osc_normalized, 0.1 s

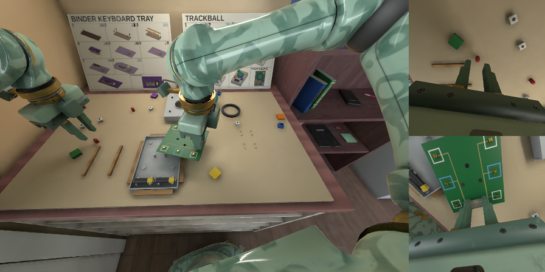R 429 -69 65, 0 0 -100, 86 -52 0, 22. L 552 240 62, -1 -1 -100, 87 -49 0, 25. Base. Head -16 51. Camera 209 -21 365, 60 -17 -78, -27 -96 0

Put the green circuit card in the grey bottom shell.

[-0.009, 0.069, -0.002, 0.001, 0.001, -0.166, 1.00, 0.000, 0.000, 0.000, 0.000, 0.000, 0.000, 0.55, 0.000, 0.000, 0.000, 0.000, 0.000]
